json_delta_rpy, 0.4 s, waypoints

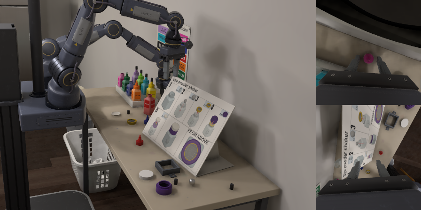R 461 -403 1151, 0 0 -100, -91 -40 0, 49. L 664 46 869, 18 5 -98, 26 -97 0, 52. Base. Camera -195 -1739 1582, 39 85 -36, 92 -39 6

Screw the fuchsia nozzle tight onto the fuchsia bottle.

{"right": {"position": {"x": -0.1, "y": 0.1, "z": 0.1}}, "left": {"position": {"x": -0.6, "y": 0.1, "z": -11.0}, "rotation": {"roll": 0.0, "pitch": -0.1, "yaw": 0.0}, "grip": 0.11}}
